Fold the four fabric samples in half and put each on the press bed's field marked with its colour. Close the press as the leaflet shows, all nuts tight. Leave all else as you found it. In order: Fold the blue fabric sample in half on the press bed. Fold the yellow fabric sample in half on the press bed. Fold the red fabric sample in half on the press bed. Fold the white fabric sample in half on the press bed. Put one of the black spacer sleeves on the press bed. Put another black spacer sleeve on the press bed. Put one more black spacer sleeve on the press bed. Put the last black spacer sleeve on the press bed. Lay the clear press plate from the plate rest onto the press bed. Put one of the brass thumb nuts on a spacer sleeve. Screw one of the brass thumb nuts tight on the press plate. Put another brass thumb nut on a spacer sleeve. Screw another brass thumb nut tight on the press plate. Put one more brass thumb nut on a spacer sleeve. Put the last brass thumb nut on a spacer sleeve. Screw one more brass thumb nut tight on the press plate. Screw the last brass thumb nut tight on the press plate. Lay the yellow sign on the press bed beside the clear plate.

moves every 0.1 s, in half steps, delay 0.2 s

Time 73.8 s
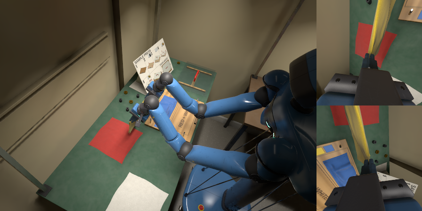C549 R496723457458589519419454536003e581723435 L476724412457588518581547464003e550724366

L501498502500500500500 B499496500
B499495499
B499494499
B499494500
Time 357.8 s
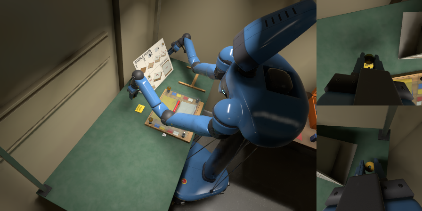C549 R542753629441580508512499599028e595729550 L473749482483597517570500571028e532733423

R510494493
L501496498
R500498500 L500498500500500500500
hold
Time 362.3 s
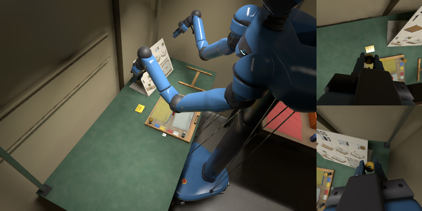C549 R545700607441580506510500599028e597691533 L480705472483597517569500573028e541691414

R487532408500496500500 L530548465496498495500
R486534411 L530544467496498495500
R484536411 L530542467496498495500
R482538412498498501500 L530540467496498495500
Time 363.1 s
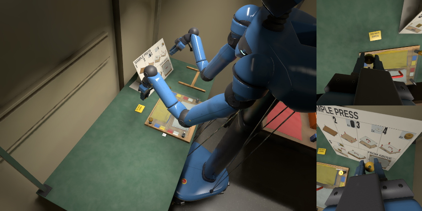C549 R538715567441580505508500600028e602709499 L494726457489599509566500575028e554703401

R482542414500498500500 L535534463496498495500
R485542415 L537534463496498495500
R485542417498498501500 L539534460495498495500
R485544417 L540534458495498495500
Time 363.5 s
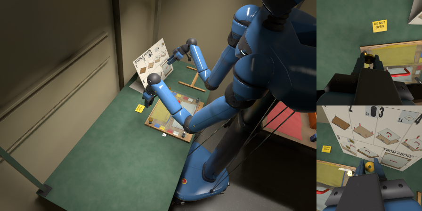C549 R533726546440580505507499600028e608711483 L503736448494600506564499577028e561707394

R487544416500498500500 L544534457496496495500
R487542416500496500500 L545532454496496495500
R490538426 L542528457495498495500
R493534438 L537524463495498495500
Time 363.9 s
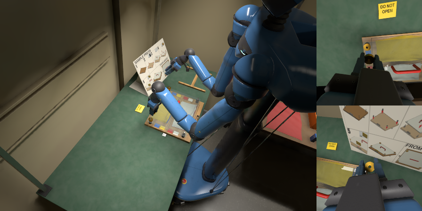C549 R530734530440580504506500600028e619711471 L511742439497600503562500578028e570710385

R493526454 L530518473
R495518468500498500500 L522512481
R498508484 L510504491499500498500
L503500497
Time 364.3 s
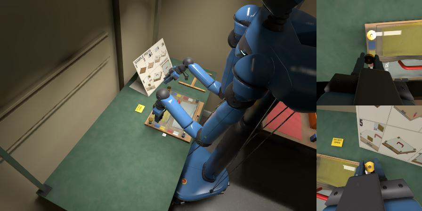C549 R528742517440580503504500600028e626710467 L519748431499600501561500579028e576711380

R500500500
L500500500
B499500500
B494503495
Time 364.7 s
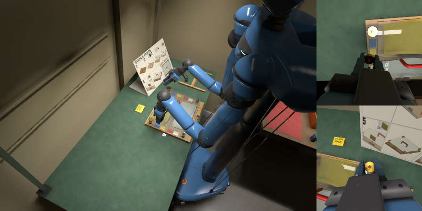C549 R528742516440580503504500600028e626710467 L519748431500600500561500579028e577711379

B485508487
B474514478
R507492494501500502500 B464518471
R508492493 B457522465
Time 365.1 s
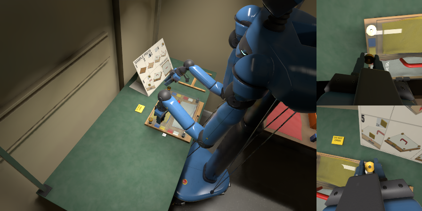C549 R534743516441580504507500600028e633710462 L522748431500600500563500577028e580711376

B453525461
B452527459
B453526459
B456524462
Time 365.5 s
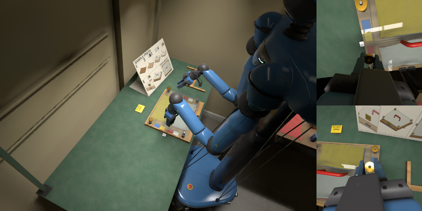C549 R562742508441580511518500598028e654710443 L541748425500600500572500570028e592711364

B461521467
B469517473
B478511481
B489505490
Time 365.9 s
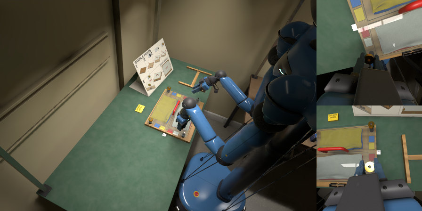C549 R587742498442580517529500596028e670710425 L557748418500600501579500561028e600711353

hold
hold
hold
hold
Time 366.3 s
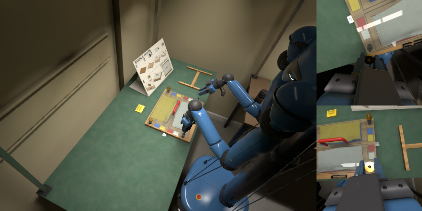C549 R592742496443580519531500595028e672710422 L560748417500600501581500559028e601711352

hold
hold
hold
hold
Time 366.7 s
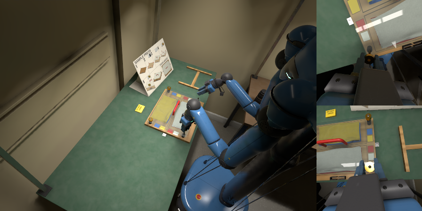C549 R592742496443580519531500595028e672710422 L560748417500600501581500559028e601711352

hold
R500506500 L500504500
R502512499 L502508499
R503522501 L502512499
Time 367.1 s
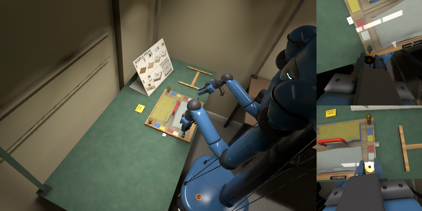C549 R592742496443580519531500595028e672710422 L560748417500600500580500559028e601711352

R501530502 L501516502
R501534502 L501520502
R501532502 L501520502
R501524502 L501514502
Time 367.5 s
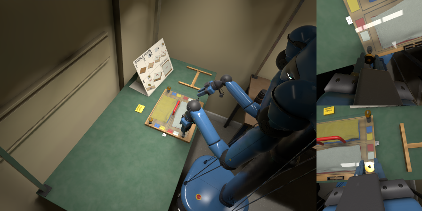C549 R592749497443580519531500595028e673710422 L560752417500600500580500559028e602711351

R500514500 L501508502
R502506499
hold
hold
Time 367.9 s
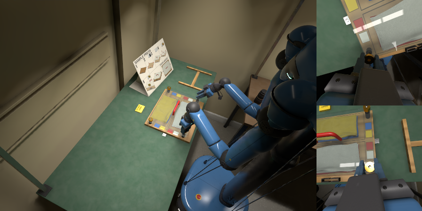C549 R592753497443580519531500595028e673710422 L560754417500600500581500559028e602711351

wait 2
L501500497
R502500499500502500500 L501502497
L501502497497500499500
R501502497 L501502497
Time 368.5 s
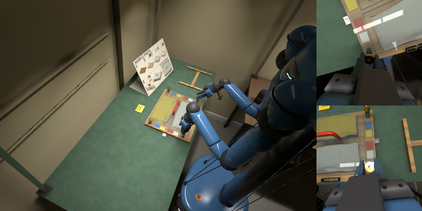C549 R592753497443580519532500595028e673710421 L560755417500600500580500559028e602711350

L502502499500500500500
R500504500499500498500 L502504499
R500504500 L500504500
R500504500 L500504500
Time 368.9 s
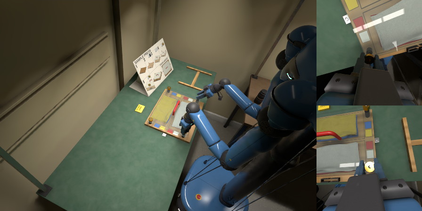C549 R592753497444580519532500595028e673710421 L560755417500600500580500559028e602711350

L500502500
R500502500 L500502500
R500504500 L500504500
R500504500 L502504499
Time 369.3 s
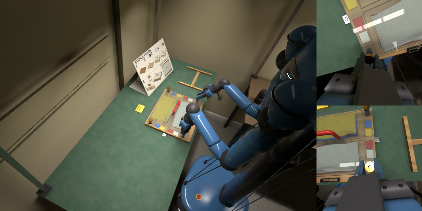C549 R592754497444580519532500595028e673710422 L560756417500600500580500559028e602711350

R502504499 L502504499
R502504499 L500504500
L500504500
R500502500 L500502500
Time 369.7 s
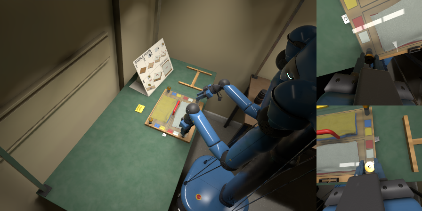C549 R592756497444580519532500595028e673710421 L560757417500600500580500559028e602711350

R500504500 L500504500
R500504500 L500504500
R500504500 L500504500
hold
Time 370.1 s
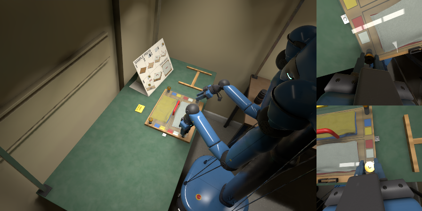C549 R592756497444580519532500595028e673710421 L560758417500600500580500559028e602711350

R500502500 L502502499
R500504500 L502504499
R502504499 L500504500
R500500500 L500500500
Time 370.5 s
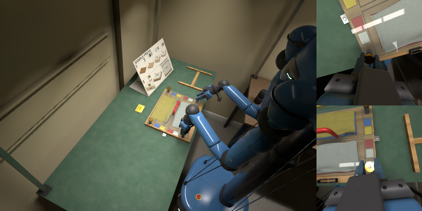C549 R592757497444581519532500595028e673710422 L560759417500600500580500559028e602711350

R502498499
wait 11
L502498499500502500500
L502498499500514500500
L500500500500526500500
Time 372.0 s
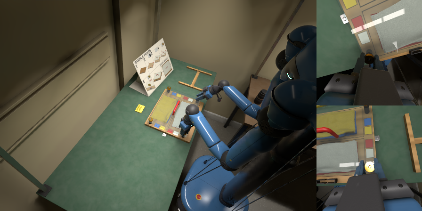C549 R592757497444580519532500595028e673710421 L560759417500600499581500559028e602711350

L500500500500530500500
L500500500500530500500
L500500500500530500500
L500500500500530500500
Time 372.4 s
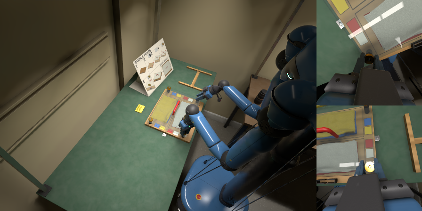C549 R592757497444580519532500595028e673710421 L560759417500600499591500541028e602711350

L500500500500530500500
L500500500500530500500
L500500500500530500500
L500500500500530500500
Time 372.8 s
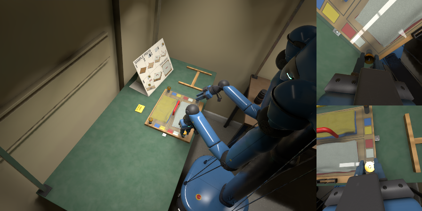C549 R592757497444580519532500595028e673710421 L560759417500600499598500518028e602711350

L500500500502530499500
L500500500502530499500
L500500500500530500500
L500500500500530500500
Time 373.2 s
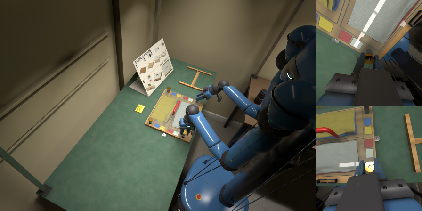C549 R592757497444580519532500595028e673710421 L560759417500600500600500495028e602711350

L500500500500530500500
L500500500500530500500
L500500500500530500500
L500500500500526500500
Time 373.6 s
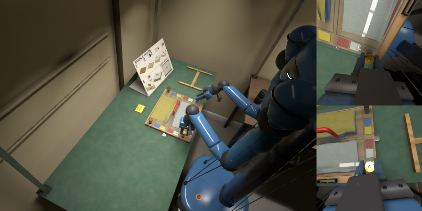C549 R592757497444580519532500595028e673710421 L560759417500600500595500469028e602711350

L500500500500516500500
hold
hold
L500500500500506500500
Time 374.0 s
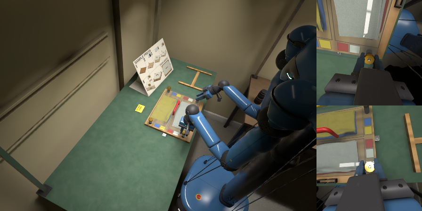C549 R592757497444580519532500595028e673710421 L560759417500600500592500460028e602711350

L500500500500536500500
L500500500500564500500
L500500500500576500500
L500500500500578500500
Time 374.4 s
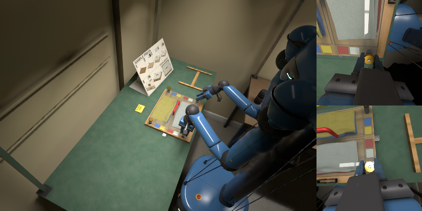C549 R592757497444580519532500595028e673710421 L560759417500600500578500437028e602711350

L500500500500578500500
L500500500500578500500
L500500500500578500500
L500500500500576500500
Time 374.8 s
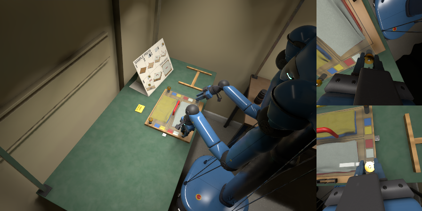C549 R592757497444580519532500595028e673710421 L560759417500600500522500402028e602711350

L500500500500576500500
L500500500500578500500
L500500500500558500500
L500500500500524500500
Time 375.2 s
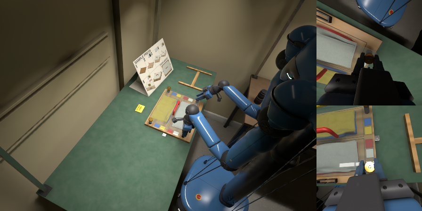C549 R592757497444580519532500595028e673710421 L560759417500600500465500406028e602711350

hold
hold
L500500500500500500516
hold
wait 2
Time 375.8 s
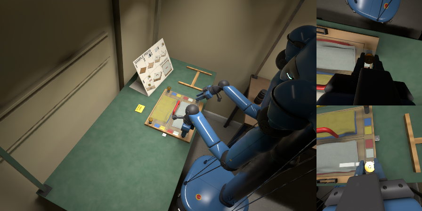C549 R592757497444580519532500595028e673710421 L560759417500600500460500408027e602711350

hold
L502498499
hold
hold
hold
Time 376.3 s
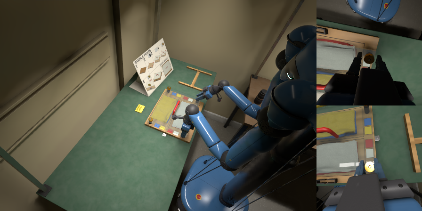C549 R592757497444580519532500595028e673710421 L560759417500600500460500408043e602711350

L502500499500472500500
L502500499500428500500
L500500500500402500500
L500498500500396500500
L500498500498394501500
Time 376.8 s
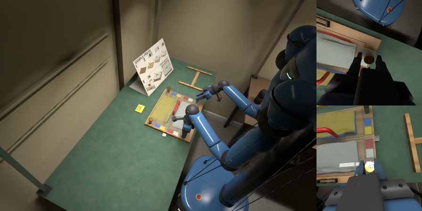C549 R592757497444580519532500595028e673710421 L560760417500600500505500400043e602711350

L502500499498394501500
L502500499501394502500
L501500497501394502500
L502498499500394500500
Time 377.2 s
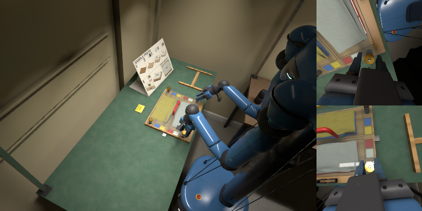C549 R592757497444580519532500595028e673710421 L560759417500600499569499428043e602711350

L500498500500394500500
L500498500500394500500
L500500500500394500500
L500500500500394500500
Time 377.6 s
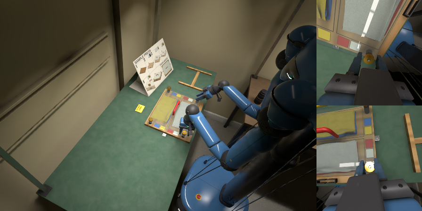C549 R592757497444580519532500595028e673710421 L560759417500600499600500501043e602711350

L500500500500394500500
L502498499500394500500
L502498499500406500500
L502500499500448500500
